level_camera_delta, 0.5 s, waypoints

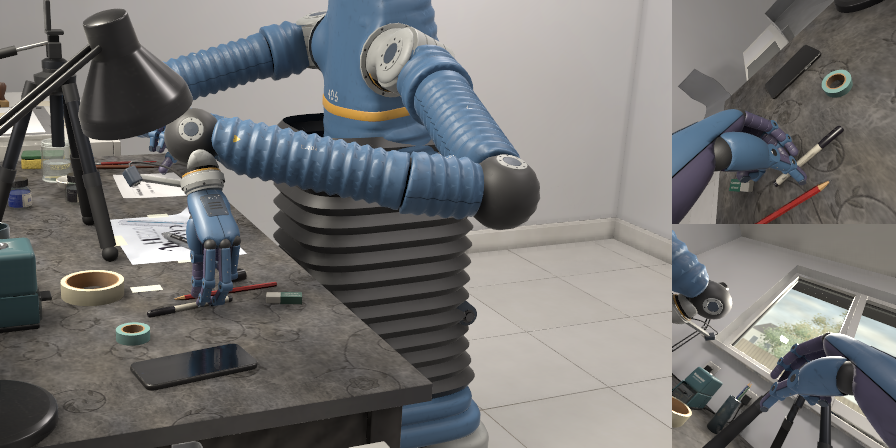R -290 369 1625, -53 36 -77, -23 -93 -28, 26, tips 15 21 145, 24 62 142, 6 62 142, -9 32 71. L -183 509 1333, -9 99 8, -54 -12 83, 21, tips 15 -24 144, 24 -59 142, 6 -60 142, -9 -31 71. Camera 533, 1 28 96, 100 -4 0

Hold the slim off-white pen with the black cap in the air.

R500500500500500500501t500500500i500500500m500500500r500500500 L500509500500500500499t499498500i500502500m500502500r501500500
